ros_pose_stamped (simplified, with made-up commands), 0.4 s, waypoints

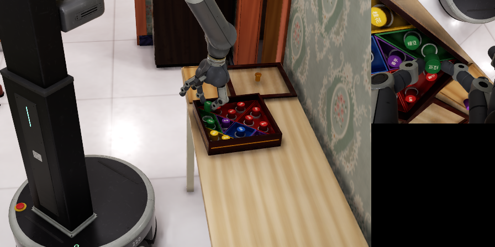R 283 -424 778, 1 15 -99, 9 98 15, 23, tips 0 -24 176, 30 96 176, 0 22 178, -30 94 176. Base. Camera -956 -1279 1814, 63 49 -60, 61 -79 0
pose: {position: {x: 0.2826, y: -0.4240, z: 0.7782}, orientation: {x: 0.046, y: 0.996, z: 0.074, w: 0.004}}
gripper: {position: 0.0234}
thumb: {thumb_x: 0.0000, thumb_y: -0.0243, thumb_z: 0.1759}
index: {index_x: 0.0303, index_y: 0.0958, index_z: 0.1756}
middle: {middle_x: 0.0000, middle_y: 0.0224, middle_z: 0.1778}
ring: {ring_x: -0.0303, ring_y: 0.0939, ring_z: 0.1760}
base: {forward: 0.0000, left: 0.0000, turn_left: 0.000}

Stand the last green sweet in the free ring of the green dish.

pose: {position: {x: 0.2826, y: -0.4241, z: 0.7671}, orientation: {x: 0.046, y: 0.996, z: 0.074, w: 0.004}}
gripper: {position: 0.0084}
thumb: {thumb_x: 0.0000, thumb_y: -0.0139, thumb_z: 0.1730}
index: {index_x: 0.0303, index_y: 0.0954, index_z: 0.1758}
middle: {middle_x: 0.0000, middle_y: 0.0082, middle_z: 0.1725}
ring: {ring_x: -0.0303, ring_y: 0.0940, ring_z: 0.1760}
base: {forward: 0.0000, left: 0.0000, turn_left: -0.001}
